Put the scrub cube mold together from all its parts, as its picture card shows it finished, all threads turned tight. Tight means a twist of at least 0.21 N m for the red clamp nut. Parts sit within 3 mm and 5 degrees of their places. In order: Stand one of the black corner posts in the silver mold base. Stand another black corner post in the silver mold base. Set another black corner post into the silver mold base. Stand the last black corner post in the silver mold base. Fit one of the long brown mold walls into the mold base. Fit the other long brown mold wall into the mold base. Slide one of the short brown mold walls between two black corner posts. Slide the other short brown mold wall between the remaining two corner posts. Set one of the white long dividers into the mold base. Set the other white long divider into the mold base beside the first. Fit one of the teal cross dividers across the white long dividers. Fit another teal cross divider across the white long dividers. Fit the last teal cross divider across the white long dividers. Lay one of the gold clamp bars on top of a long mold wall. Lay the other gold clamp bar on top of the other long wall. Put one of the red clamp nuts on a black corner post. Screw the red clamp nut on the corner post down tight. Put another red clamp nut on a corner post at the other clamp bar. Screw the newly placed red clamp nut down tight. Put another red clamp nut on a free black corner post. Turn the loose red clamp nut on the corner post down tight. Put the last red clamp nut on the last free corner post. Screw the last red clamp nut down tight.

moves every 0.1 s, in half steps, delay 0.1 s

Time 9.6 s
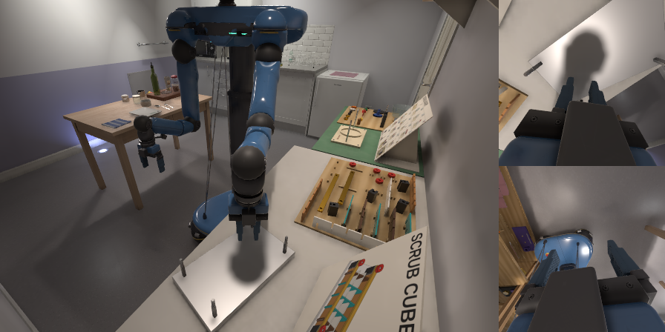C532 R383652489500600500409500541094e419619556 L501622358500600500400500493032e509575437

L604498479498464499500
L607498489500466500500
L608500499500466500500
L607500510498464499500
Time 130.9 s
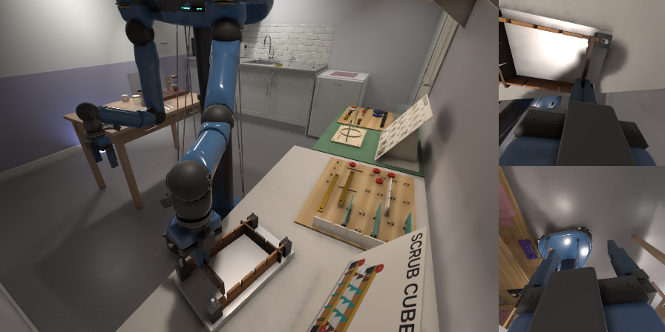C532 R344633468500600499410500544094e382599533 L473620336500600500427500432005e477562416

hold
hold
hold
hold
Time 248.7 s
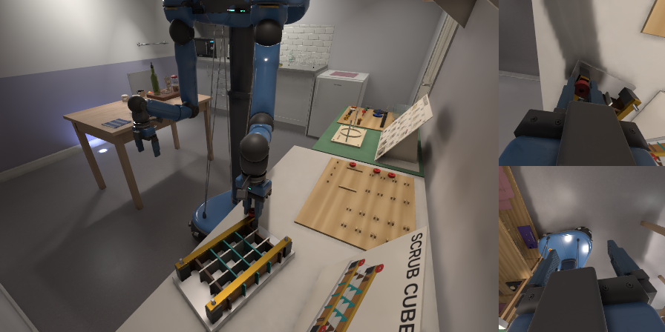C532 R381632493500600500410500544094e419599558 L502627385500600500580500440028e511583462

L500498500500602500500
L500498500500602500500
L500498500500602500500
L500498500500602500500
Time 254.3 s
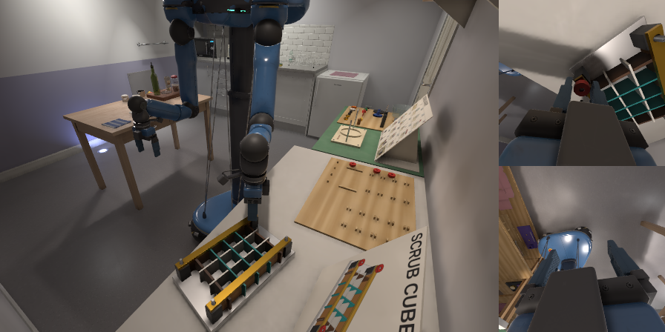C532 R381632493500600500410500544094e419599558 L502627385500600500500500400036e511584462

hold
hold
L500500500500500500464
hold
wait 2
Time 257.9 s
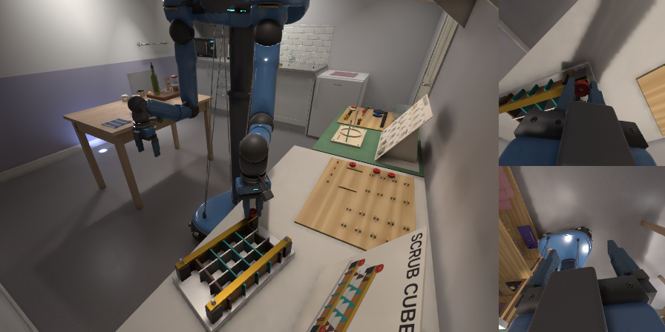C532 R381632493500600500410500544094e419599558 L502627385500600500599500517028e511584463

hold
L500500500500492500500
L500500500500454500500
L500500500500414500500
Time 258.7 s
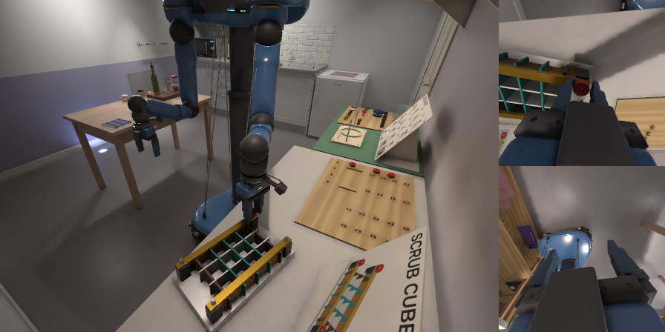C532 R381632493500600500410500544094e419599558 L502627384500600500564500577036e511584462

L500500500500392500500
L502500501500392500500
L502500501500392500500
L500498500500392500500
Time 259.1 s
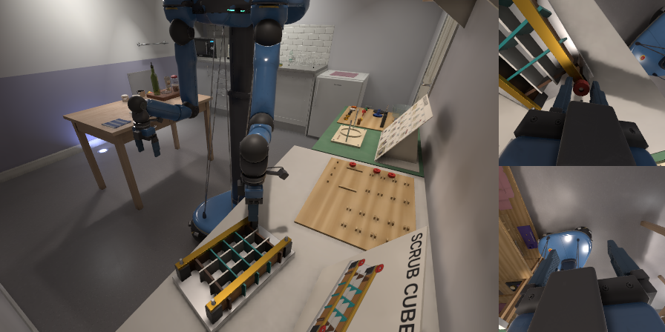C532 R381632493500600500410500544094e419599558 L502627385500600500497500600036e511584462

L500500500500392500500
L500500500500392500500
L500500500500392500500
L500498500500392500500
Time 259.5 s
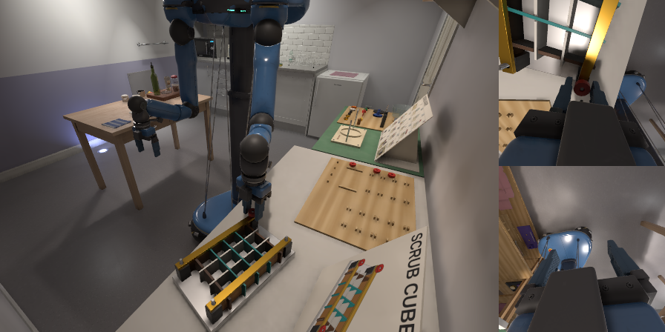C532 R381632493500600500410500544094e419599558 L502627384500600500418500557036e511584462

L500498500500392500500
L500500500500392500500
L499500502500392500500
L499500502500392500500
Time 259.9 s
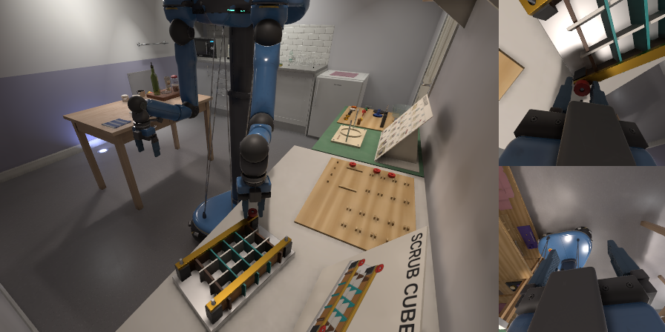C532 R381632493500600500410500544094e419599558 L502627384500600500402500479036e511583462

L500500500500392500500
L500498500500392500500
L500498500500392500500
L500500500500396500500
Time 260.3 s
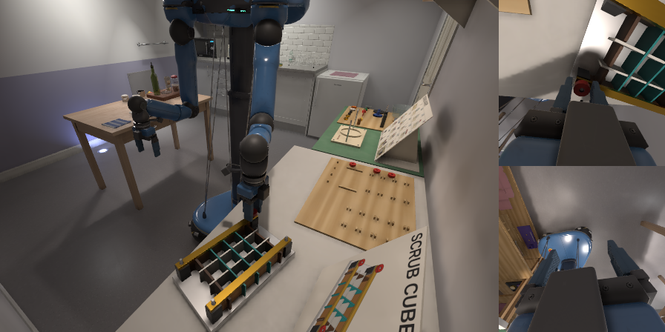C532 R381632493500600500410500544094e419599558 L502627385500600500450501414036e511583462

L500500500500418500500
L500500500500446500500
L502500501500472500500
hold
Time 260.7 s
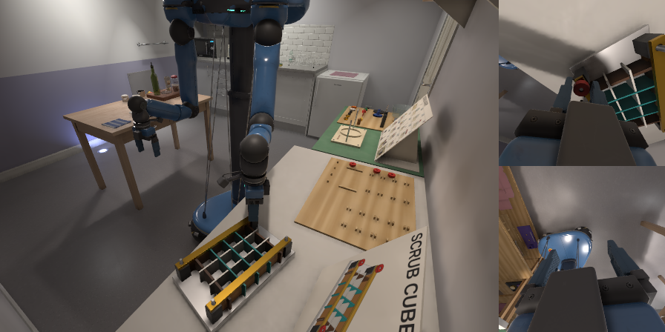C532 R381632493500600500410500544094e419599558 L502627384500600501509501400036e511583462

hold
L499498502500502500464
hold
hold
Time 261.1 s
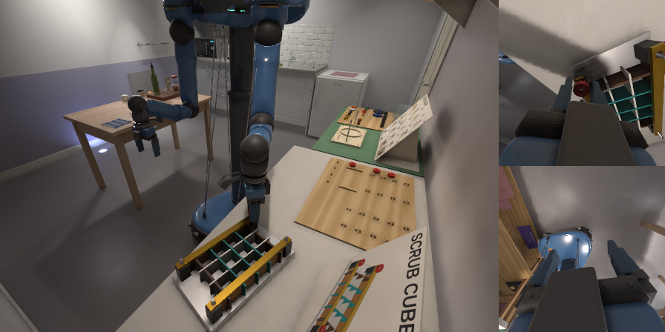C532 R381632493500600500410500544094e419599558 L502627385500600501513501401036e511583462

hold
hold
hold
hold
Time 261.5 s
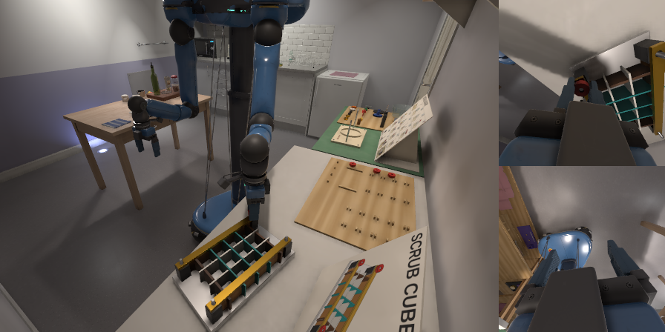C532 R381632493500600500410500544094e419599558 L502627384500600501513501401028e511583462

L500500500
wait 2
L500500500500544500500
L500500500500590500500
L499500502500608500500
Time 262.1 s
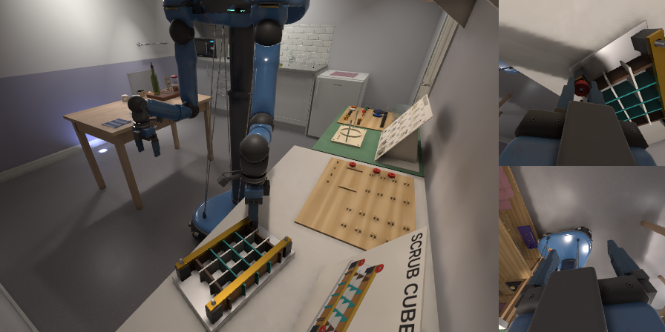C532 R381632493500600500410500544094e419599558 L502627384500600500489501401028e511583462

L499500502499608502500
L499500502499608502500
L499500502500608500500
L499500502500608500500
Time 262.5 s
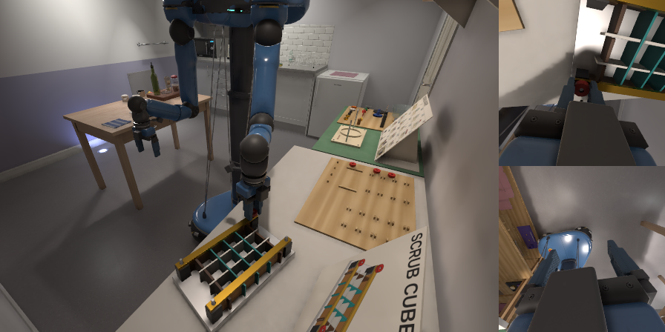C532 R381632492500600500410500544094e419599558 L502627384500600500420500441028e511583462

L501500502499608502500
L501500502499608502500
L501500502500608500500
L501500502500608500500
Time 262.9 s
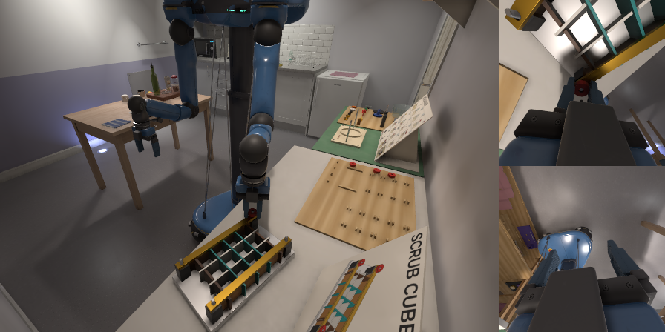C532 R380632493500600500410500544094e419599558 L502627384500600500402500518028e511583462

L501500502500608500500
L503500503500608500500
L503500503500608500500
L503500503500608500500
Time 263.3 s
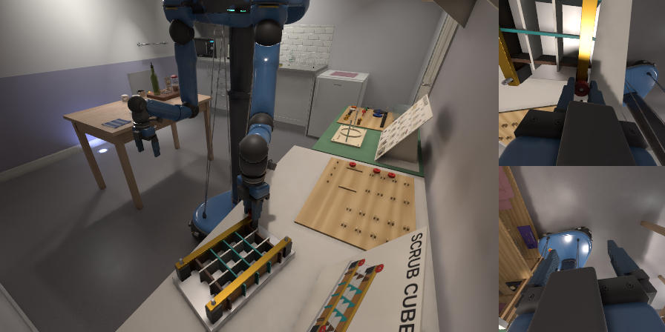C532 R381632493500600500410500544094e419599558 L502627384500600500447500585028e511583462

L503500503500608500500
L504500501500608500500
L504500501500608500500
L504500501500608500500
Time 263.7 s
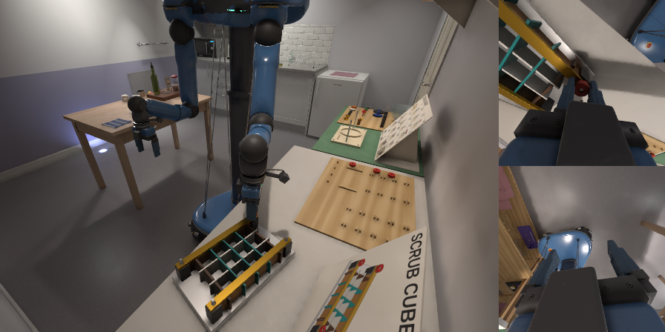C532 R381632493500600500410500544094e419599558 L502627385500600500526500597028e511584462

L504500501500608500500
L504500499500608500500
L504500499500604500500
L502500499500582500500
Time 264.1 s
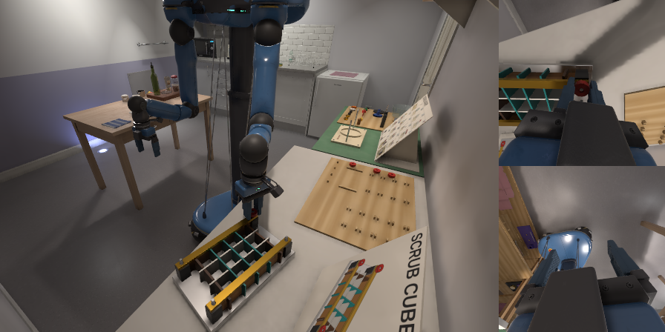C532 R381632493500600500410500544094e419599558 L502627385500600500589500547028e511584463

L502500499500554500510
L502500499500528500508
hold
hold
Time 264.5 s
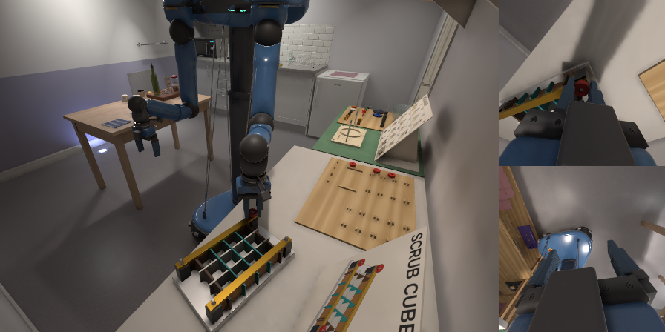C532 R381632493500600500410500544094e419599558 L502627385500600500599500513028e511584463

hold
hold
L500498500500492500500
L500498500500454500500
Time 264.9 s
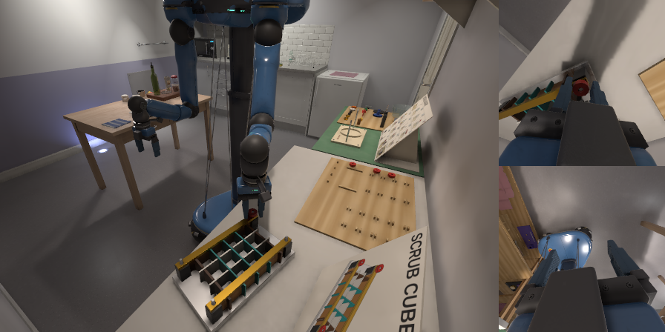C532 R381632492500600500410500544094e419599558 L502627384500600500599500514036e511584462

L500500500500414500500
L499500502500396500500
L499500502500392500500
L500500500500392500500
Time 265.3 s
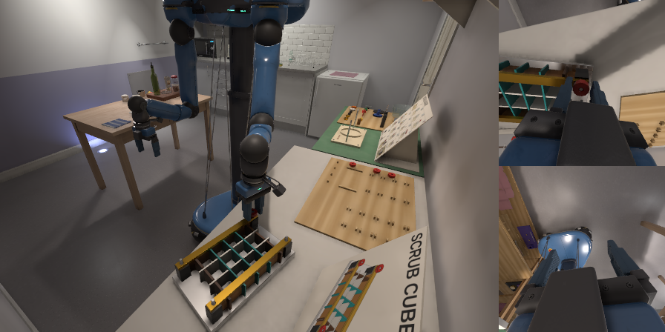C532 R381632493500600500410500544094e419599558 L502627385500600500571500570036e511584463

L500498500500392500500
L500498500500392500500
L500500500500392500500
L500500500500392500500
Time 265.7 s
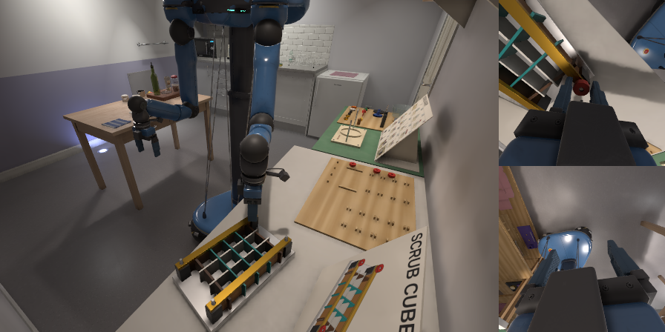C532 R381632493500600500410500544094e419599558 L502627385500600500497500600036e511584463

L500500500502392501500
L500500500502392501500
L502498501500392500500
L501498502500392500500
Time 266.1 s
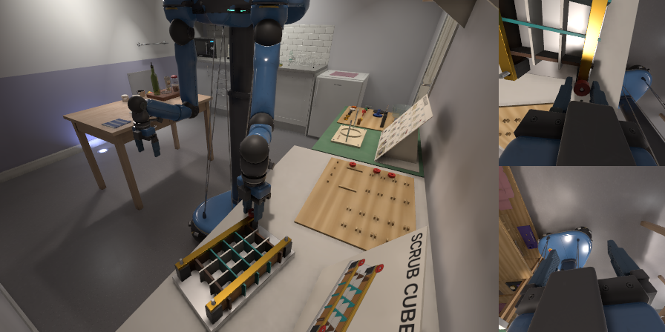C532 R381632493500600500410500544094e419599558 L502627384500600501424499565036e511583462

L499500502500392500500
L500500500500392500500
L500500500500392500500
L500500500500392500500
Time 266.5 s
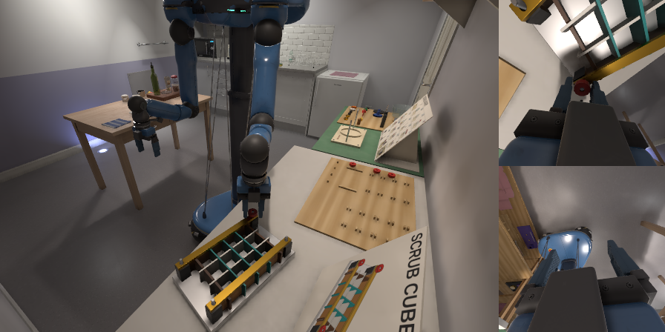C532 R381632493500600500410500544094e419599558 L502627385500600500400500499036e511584463

L500500500500392500500
L500498500500392500500
L500498500500392500500
L500498500500392500500
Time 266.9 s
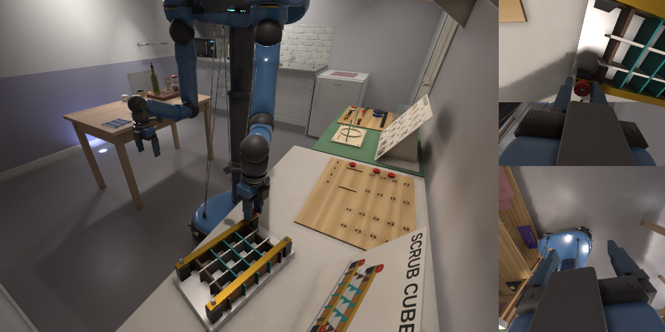C532 R381632493500600500410500544094e419599558 L502627385500600500441500419036e511584463

L500500500500396500500
L500500500500418500500
L500500500500446500500
L500500500500472500500
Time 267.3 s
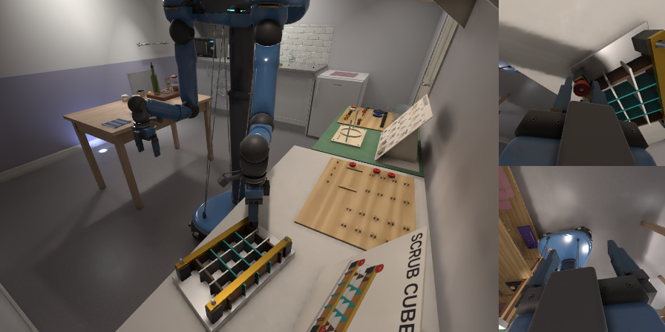C532 R381632493500600500410500544094e419599558 L502627384500600500505500400036e511584462

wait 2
L499498502500500500464
hold
L500500500
hold
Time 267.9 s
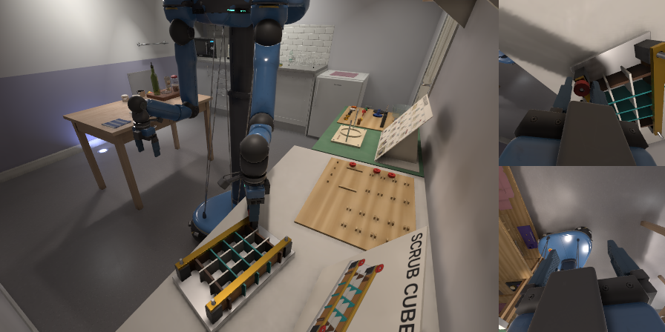C532 R381632493500600500410500544094e419599558 L502627385500600500513500401036e511584463

hold
hold
hold
hold
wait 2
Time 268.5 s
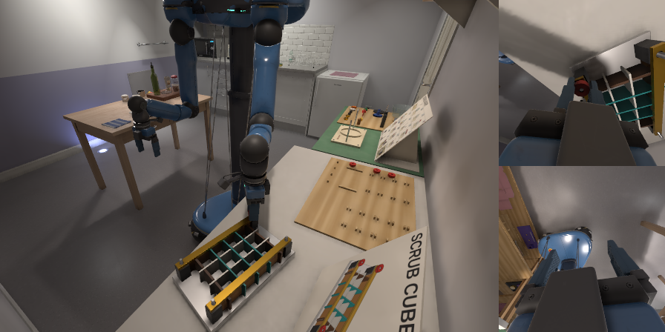C532 R381632493500600500410500544094e419599558 L502627384500600500513500401028e511584462

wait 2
L500498500500542500500
L500500500500584500500
L500500500500598500500
L499500502500598500500
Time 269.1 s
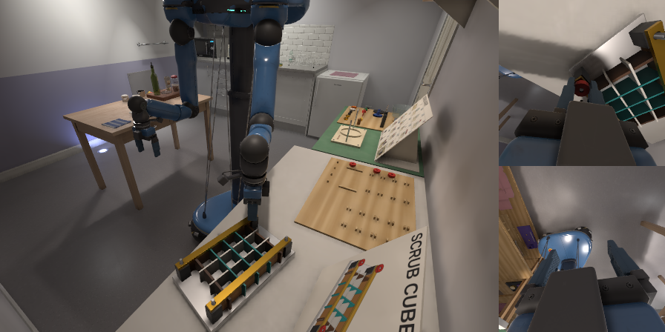C532 R381632493500600500410500544094e419599558 L502627384500600500482500402028e511583462

L499500502500598500500
L499500502500600500500
L501500502500600500500
L501500502500598500500
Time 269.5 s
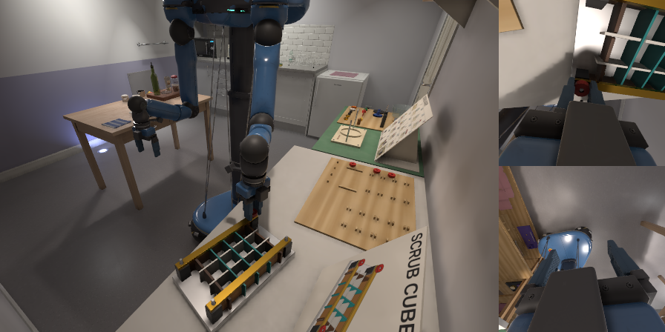C532 R381632492500600500410500544094e419599558 L502627384500600500419500441028e511583462

L501500502500598500500
L501500502500600500500
L501500502500600500500
L501500502500598500500
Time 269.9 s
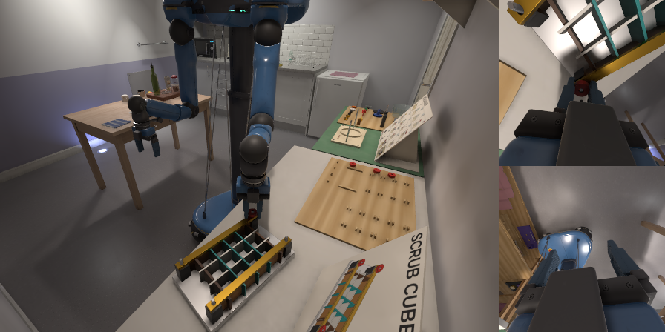C532 R381632492500600500410500544094e419599558 L502627384500600500401500512028e511583462

L501500502500598500500
L501500502500600500500
L501500502500600500500
L501500502500600500500
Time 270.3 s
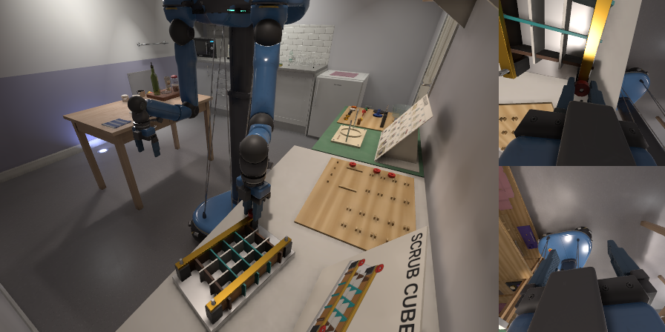C532 R381632493500600500410500544094e419599558 L502627384500600500436500577028e511584462

L504500501500598500500
L502500501500598500500
L502500501500586500500
L502500501500570500500
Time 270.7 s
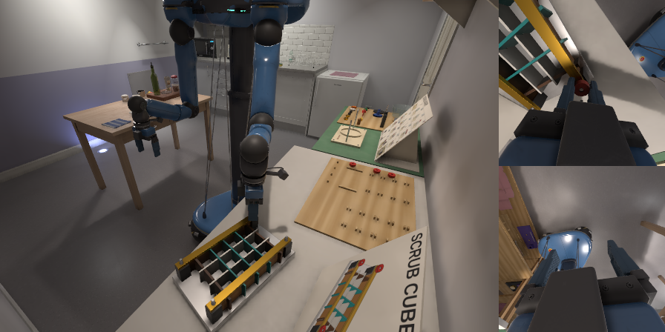C532 R381632493500600500410500544094e419599558 L502627384500600500505500600028e511583462

L502500501500558500500
L502500501500550500500
L502500501500546500500
L502500501500546500500
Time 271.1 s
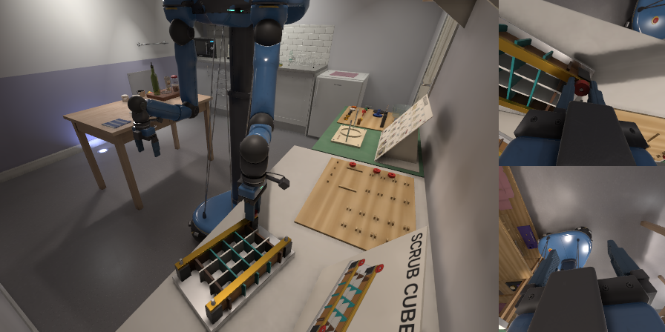C532 R381632493500600500410500544094e419599558 L502627384500600500549500587028e511583462

L502500501500546500500
L502500501500546500500
L502500501500548500500
L502500501500546500500
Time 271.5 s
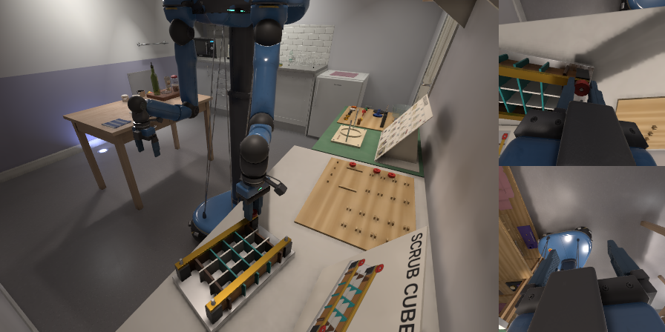C532 R381632493500600500410500544094e419599558 L502627384500600500575500566028e511583462

L501500502500528500500
L501500502500512500500
hold
hold
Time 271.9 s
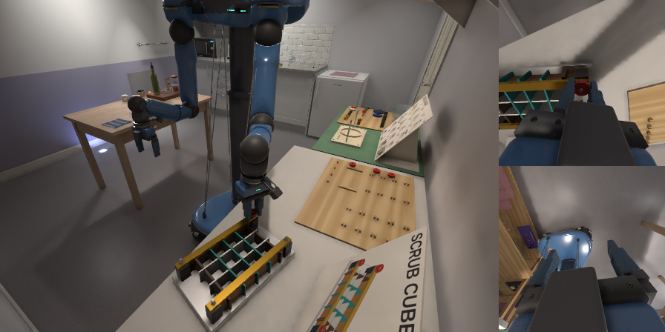C532 R381632492500600500410500544094e419599558 L502627384500600500587500549028e511584462

L501500502500500500510
L501500502500500500508
hold
hold
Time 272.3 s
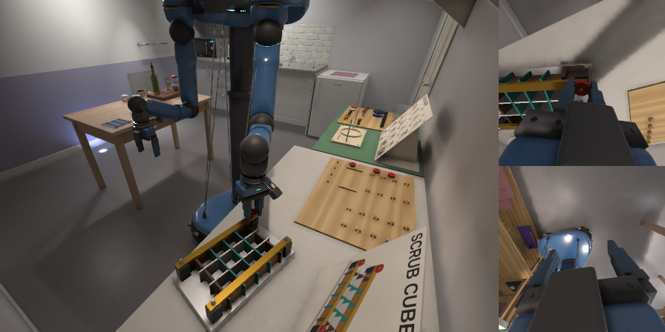C532 R381632492500600500410500544094e419599558 L502627384500600500588500548036e511584462

L500500500500492500500
L500500500500460500500
L498500499500430500500
L501500498500432500500
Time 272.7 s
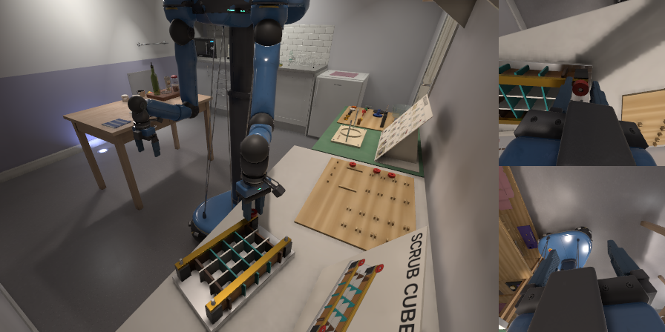C532 R381632493500600500410500544094e419599558 L502627385500600500576500565036e511584463

L502500499500450500500
L502500501500472500500
L500500500
hold
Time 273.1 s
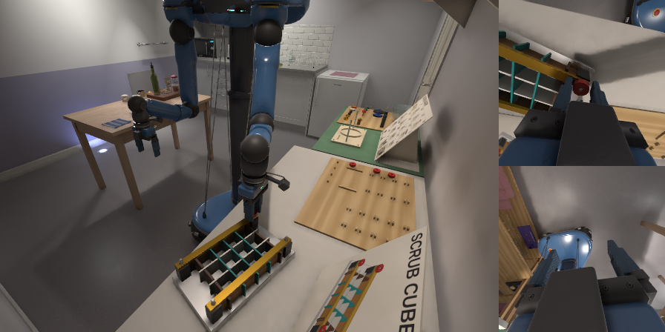C532 R381632493500600500410500544094e419599558 L502627385500600500552500586036e511584463

L500500500500500500464
hold
hold
hold
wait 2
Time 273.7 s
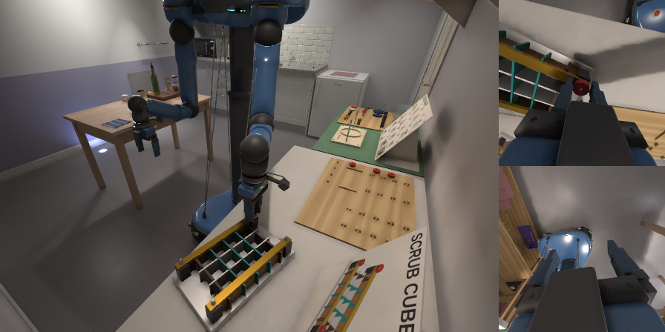C532 R381632493500600500410500544094e419599558 L502627385500600500551500586034e511584463

hold
hold
L499500502502516501500
L499500502500530500500
L499500502500538500500
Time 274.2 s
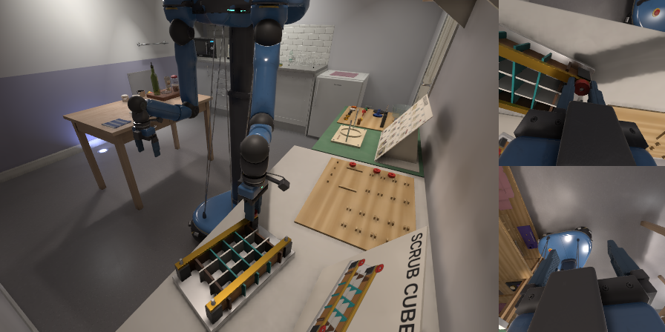C532 R381632493500600500410500544094e419599558 L502627384500600500554500584029e511583462

L499500502500538500500
L501500502500530500500
L501500502500520500500
L501500502500514500500
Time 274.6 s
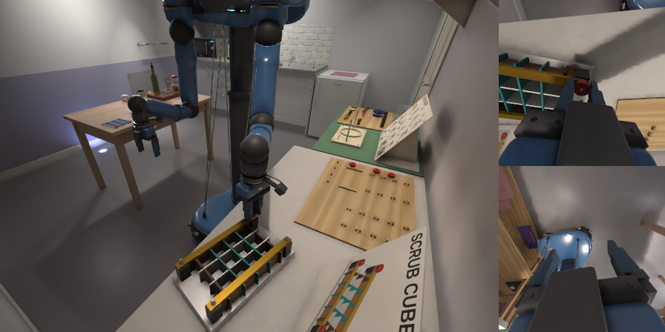C532 R381632493500600500410500544094e419599558 L502627384500600500573500568029e511584463

L501500502500514500500
L501500502500514500500
L501500502501514498500
L501500502501522498500
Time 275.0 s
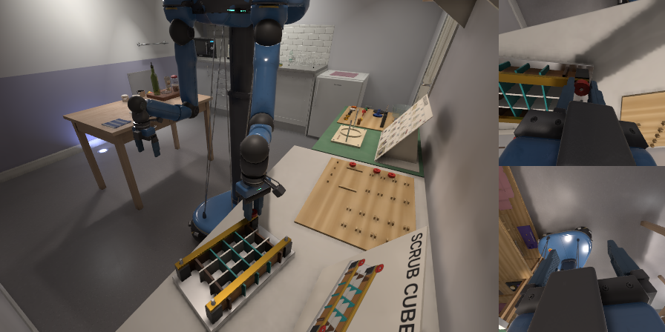C532 R381632493500600500410500544094e419599558 L502627384500600500580501561029e511584463

L501500502502530501500
L501500502502522501500
hold
hold
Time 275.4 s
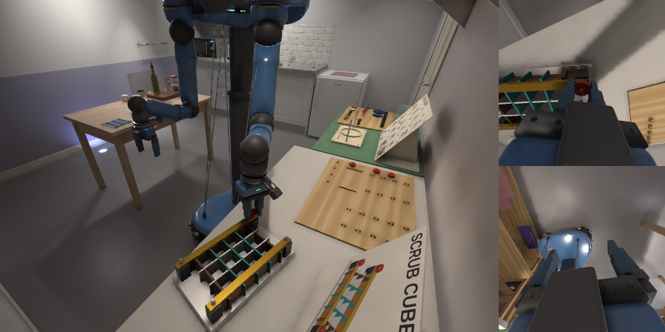C532 R381632493500600500410500544094e419599558 L502627384500600500588500548029e511583462

L501500502500502500510
L501500502500502500508
hold
hold
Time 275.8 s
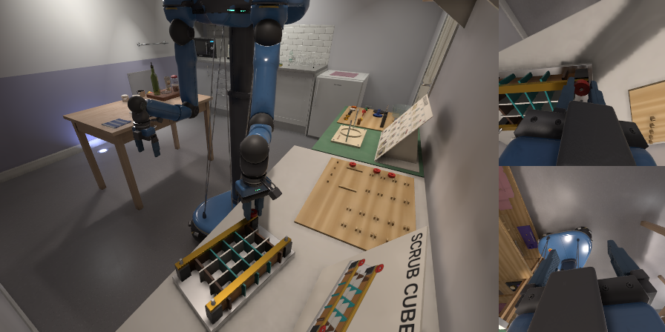C532 R381632492500600500410500544094e419599558 L502627384500600500589500546035e511584462

L500498500
L501484498
L501468498
L506470500
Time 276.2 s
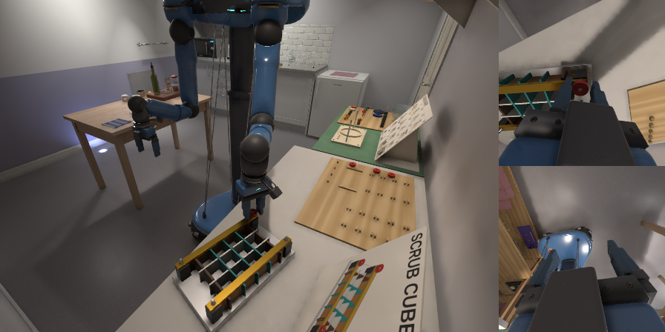C532 R381632493500600500410500544094e419599558 L502626385500600500589500546037e511583462

L516480502500498500500
L531488500500494500500
L542496499500488500500
L544500500500484500500
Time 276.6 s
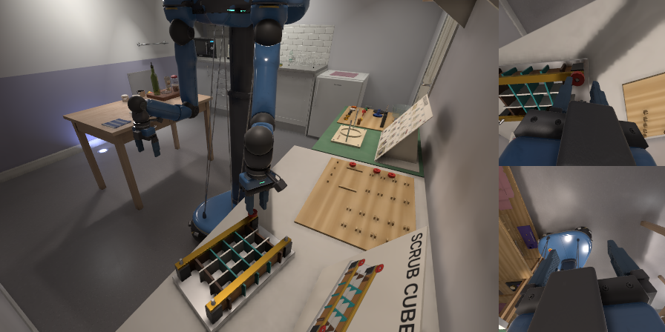C532 R381632493500600500410500544094e419599558 L506621385500600500588500548037e513583462

L541500501500480500500
L558498502500470500500
L578498503500458500500
L596500506501450498500
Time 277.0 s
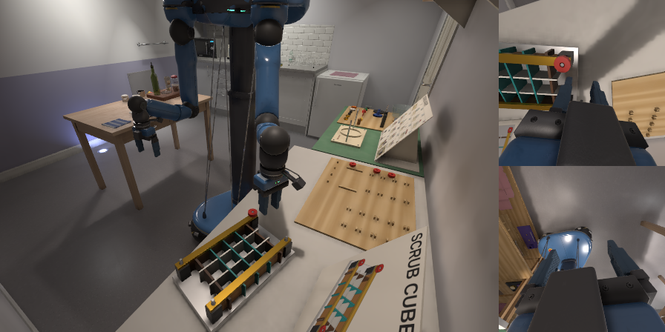C532 R381632493500600500410500544094e419599558 L515621385499600500581500559037e517583462

L605500511501446498497
L606500514500444500500
L605500517500444500500
L605498519500444500500
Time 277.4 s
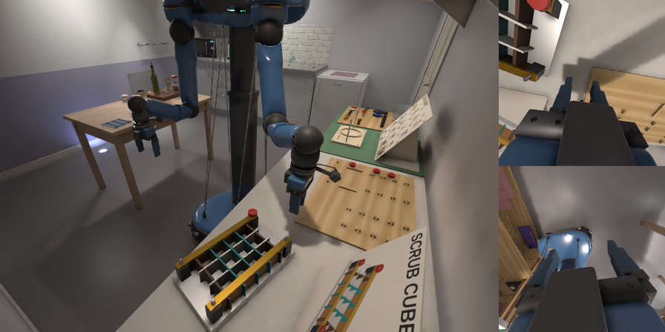C532 R381632493500600500410500544094e419599558 L539621387499600500547500588037e526583463

L604498523501444498500
L602500529501444498500
L601500533500444500500
L602498537500444500500
